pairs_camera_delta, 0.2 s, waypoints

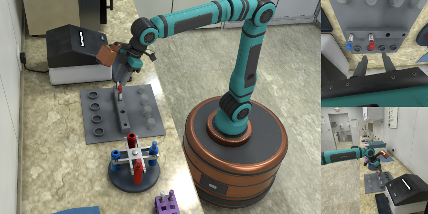R -160 -111 1618, -45 77 46, 48 64 -61, 41. Camera 1225, 8 -71 -70

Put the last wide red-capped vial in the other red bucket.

position x=-2 y=+3 z=+10 rotation rx=+0.3 ry=+0.3 rz=+0.3
